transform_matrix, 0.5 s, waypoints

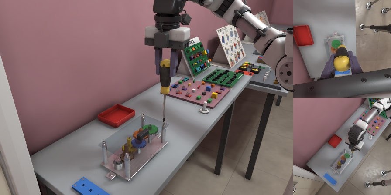R 472 299 1061, 0 -2 -100, -90 -44 0, 31. Base. Camera 12 692 1275, 73 -52 -44, -58 -82 1
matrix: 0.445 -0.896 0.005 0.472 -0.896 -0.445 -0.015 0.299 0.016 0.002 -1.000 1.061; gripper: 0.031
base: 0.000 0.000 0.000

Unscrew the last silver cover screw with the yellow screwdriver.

matrix: -0.675 -0.738 -0.014 0.474 -0.738 0.675 -0.014 0.299 0.020 0.001 -1.000 1.061; gripper: 0.022
